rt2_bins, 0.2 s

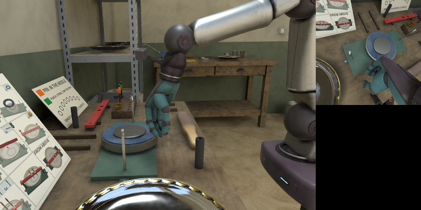R 507 77 914, -12 47 -87, 55 -70 -46, 19, tips 16 30 124, 21 63 125, 4 65 125, -12 66 121, -27 68 110. Base. Camera 538 633 1147, -4 -96 -28, -100 5 -1

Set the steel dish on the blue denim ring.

0 124 151 124 140 140 82 197 128 127 128 128 128 128 128 128 128 128 128 128 128 128 128 128 128 128
